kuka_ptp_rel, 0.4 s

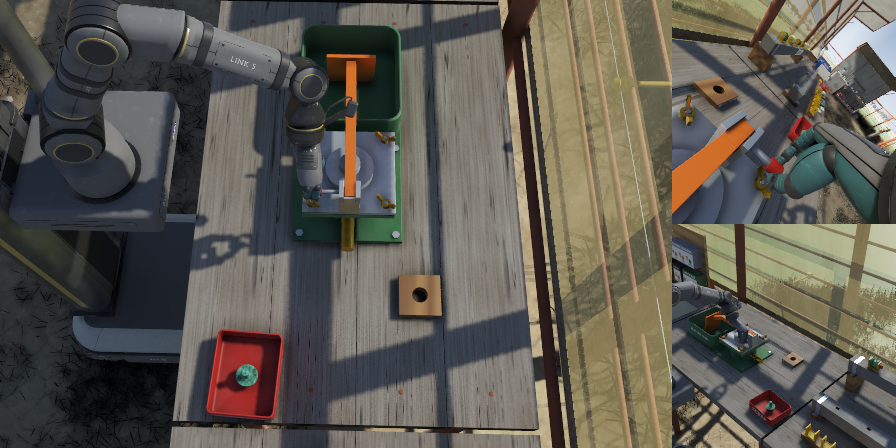R joints -13 21 -9 101 -37 67 113, 479 -71 157, 2 0 -100, -2 -100 0, 5, tips 13 26 104, 13 50 105, 6 38 53. Torso joints 524. Base. Camera 531 -585 1224, -1 39 -92, 100 2 0

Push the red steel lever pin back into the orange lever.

PTP_REL {A1 0.30, A2 1.86, A3 0.07, A4 -2.76, A5 0.47, A6 0.58, A7 -0.79}
GRIP(0.0)
